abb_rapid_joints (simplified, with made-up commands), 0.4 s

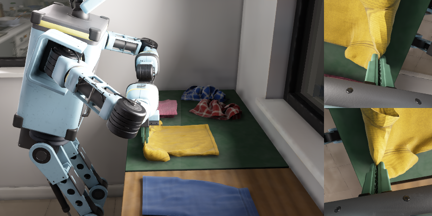R joints 82 46 -90 132 65 -89 -5, 313 -169 877, 0 0 -100, 100 1 0, 3. L joints 89 31 -97 126 67 -86 8, 316 90 877, 1 0 -100, -100 -1 -1, 3. Torso joints 475. Base. Camera 333 -1433 1533, 3 92 -38, 100 -4 0
T_ROB_R: MoveAbsJ [81.8,46.4,-89.7,131.8,65.1,-88.5,-4.7], v10, fine, tool0;
T_ROB_R: g_MoveTo 2.8;
T_ROB_L: MoveAbsJ [89.1,30.7,-97.3,125.7,67.2,-86.2,7.6], v10, fine, tool0;
T_ROB_L: g_MoveTo 2.6;
Set_torso [474.9];
Set_base [0.0,0.0,0.0];

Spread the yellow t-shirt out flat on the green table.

T_ROB_R: MoveAbsJ [77.5,47.3,-94.2,138.7,50.1,-89.1,2.3], v80, fine, tool0;
T_ROB_R: g_MoveTo 0.2;
T_ROB_L: MoveAbsJ [86.1,29.6,-102.3,131.9,54.0,-88.5,16.5], v100, fine, tool0;
T_ROB_L: g_MoveTo 0.7;
